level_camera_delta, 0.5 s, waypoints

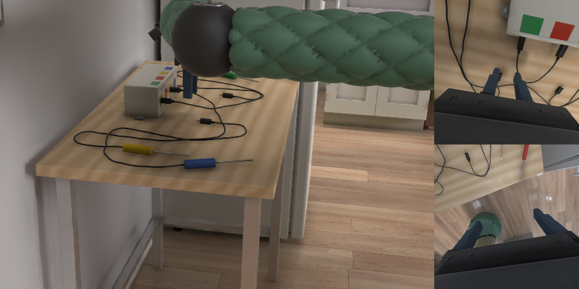R 266 275 1767, 0 100 0, 30 0 95, 110. L -51 489 1525, -1 100 0, 23 0 97, 32. Camera 562, 1 38 93, 100 -2 0

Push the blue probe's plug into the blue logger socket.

R500501500500500500500 L541521477499506498500
